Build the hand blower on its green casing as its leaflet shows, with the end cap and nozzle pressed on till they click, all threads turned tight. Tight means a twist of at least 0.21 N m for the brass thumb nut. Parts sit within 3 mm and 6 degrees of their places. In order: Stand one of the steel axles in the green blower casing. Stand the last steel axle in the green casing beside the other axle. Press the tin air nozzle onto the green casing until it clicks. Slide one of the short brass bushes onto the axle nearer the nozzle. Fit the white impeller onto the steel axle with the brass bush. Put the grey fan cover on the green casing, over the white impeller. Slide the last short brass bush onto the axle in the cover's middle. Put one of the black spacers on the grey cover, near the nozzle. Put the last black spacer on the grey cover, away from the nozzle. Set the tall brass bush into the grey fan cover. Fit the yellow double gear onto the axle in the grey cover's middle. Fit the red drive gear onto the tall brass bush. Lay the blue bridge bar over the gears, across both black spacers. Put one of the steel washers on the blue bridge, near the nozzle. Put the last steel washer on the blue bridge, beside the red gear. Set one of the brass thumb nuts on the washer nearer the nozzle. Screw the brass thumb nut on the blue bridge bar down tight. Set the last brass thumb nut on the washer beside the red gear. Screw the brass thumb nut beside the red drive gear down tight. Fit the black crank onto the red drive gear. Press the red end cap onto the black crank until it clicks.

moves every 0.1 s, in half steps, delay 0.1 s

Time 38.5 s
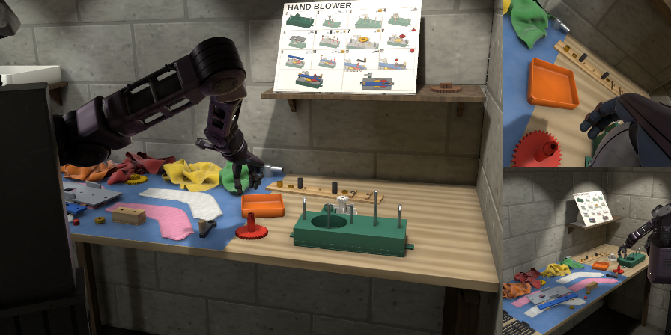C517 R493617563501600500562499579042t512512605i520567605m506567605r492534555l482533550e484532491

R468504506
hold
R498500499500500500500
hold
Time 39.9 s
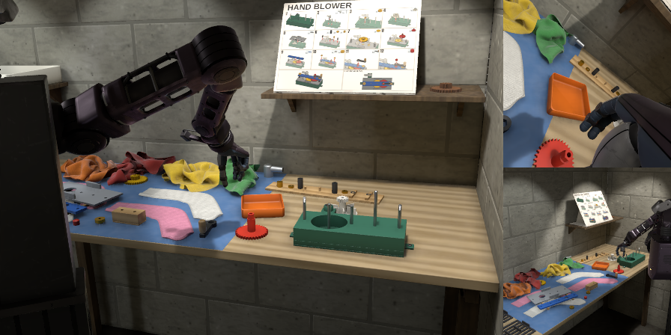C517 R484610564500600500553500585042t512512605i520567605m506567605r492534555l482533550e484525491

R497460501e502462501
R499460502e501460503
R497456501e499456502
R496458501e500458500
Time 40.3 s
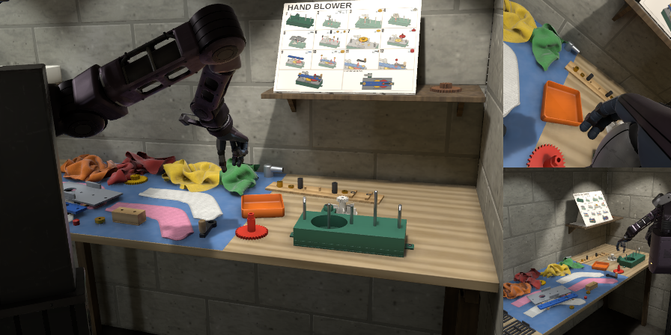C517 R484600564500600500553500585042t512512605i520567605m506567605r492534555l482533550e484516491

R497460501e500460500
R497462501e502464501
R497460501e502462501
R497460501e500460500
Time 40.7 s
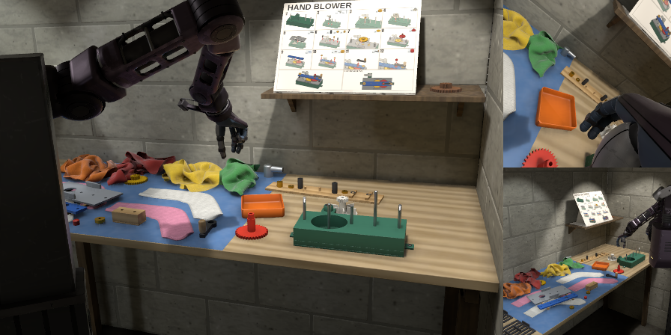C517 R484591564500600500553500585042t512512605i520567605m506567605r492534555l482533550e484507491

R497464501e500464500
R497470501e504470501
R498480499e507478505
hold
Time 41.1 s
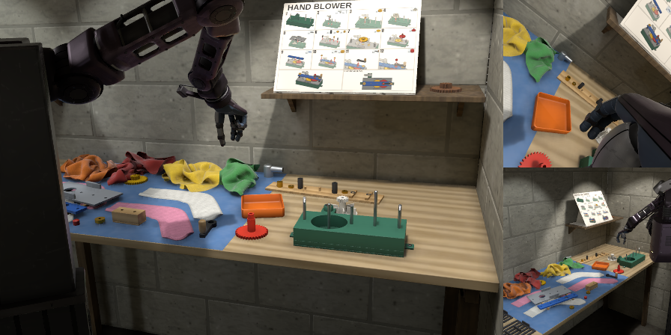C517 R484584564500600500553500585042t512512605i520567605m506567605r492534555l482533550e484499491

hold
hold
hold
hold
